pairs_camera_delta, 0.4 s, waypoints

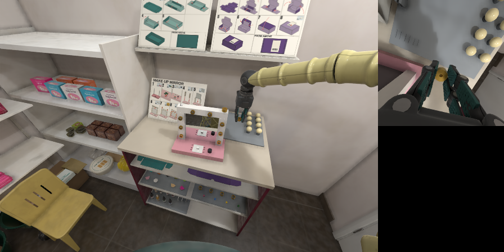R 297 -51 866, 0 77 64, 98 11 -14, 22. Base. Camera 676, 0 -78 -63

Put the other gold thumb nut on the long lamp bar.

position x=-141 y=-75 z=-45 rotation rx=-0.4 ry=-14.8 rz=-12.3 grip=-5 | base forward=+0 left=+0 turn_left=+0.0
